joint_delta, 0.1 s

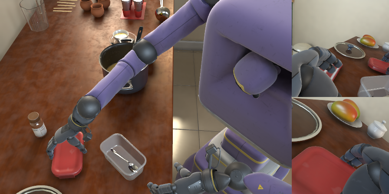R joints 44 29 -38 65 17 -59 62, 639 -349 781, 8 14 -99, 82 -57 -2, 83, tips 17 -16 102, 26 93 106, 7 93 106. L joints 55 28 -87 102 -2 -35 130, 482 -38 864, 5 -82 -57, -100 -6 0, 83, tips 17 11 104, 26 -92 107, 7 -92 107. Torso joints 347. Camera 768 208 1597, -45 -52 -73, -76 65 0

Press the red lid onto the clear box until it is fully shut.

R502532494557536476485496t498511502i500484502m500491501 Lt500500500i500500500m500500500
